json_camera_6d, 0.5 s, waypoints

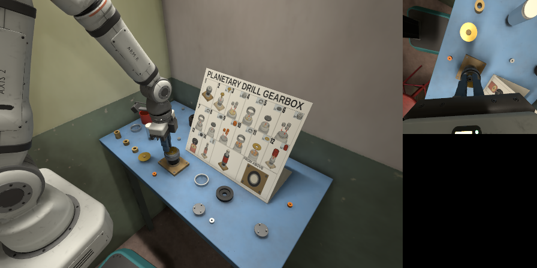R -120 43 749, 4 77 63, 23 -62 75, 12. Base. Camera 593, -3 -78 -63
{"arm": {"position": [-0.120, 0.043, 0.749], "rotation": [-0.973, -0.115, 0.202, 0.229, -0.623, 0.748], "gripper": 0.012}, "base": [0.000, 0.000, 0.000]}

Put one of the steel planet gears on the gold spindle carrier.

{"arm": {"position": [-0.119, 0.046, 0.752], "rotation": [-0.973, -0.115, 0.202, 0.229, -0.623, 0.748], "gripper": 0.008}, "base": [0.000, 0.000, 0.000]}
